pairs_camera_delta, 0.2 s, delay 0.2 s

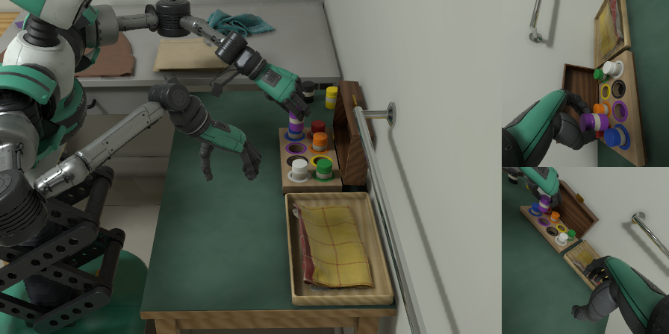R -46 9 1264, 2 82 57, 97 -16 20, 63, tips 15 8 124, 21 86 125, 4 86 125, -13 87 122, -27 89 109. L 109 -135 1532, 50 48 72, -63 -36 69, 29, tips 15 -25 124, 23 -69 125, 6 -69 125, -10 -43 56, -22 -42 51. Base. Camera 898, -2 -82 -58

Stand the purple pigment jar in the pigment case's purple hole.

R: position x=+0 y=+0 z=+0 grip=+1 thumb thumb_x=+0 thumb_y=+0 thumb_z=+0 index index_x=+0 index_y=+0 index_z=+0 middle middle_x=+0 middle_y=+0 middle_z=+0 ring ring_x=+0 ring_y=+1 ring_z=+0 little little_x=+0 little_y=+0 little_z=+0 | L: position x=-1 y=+34 z=-3 rotation rx=+0.0 ry=-0.2 rz=-0.2 grip=-15 thumb thumb_x=+0 thumb_y=-17 thumb_z=-4 index index_x=-1 index_y=+7 index_z=-2 middle middle_x=+0 middle_y=+9 middle_z=-3 ring ring_x=+0 ring_y=+0 ring_z=+0 little little_x=+1 little_y=+1 little_z=+1 | base forward=+0 left=+0 turn_left=+0.0
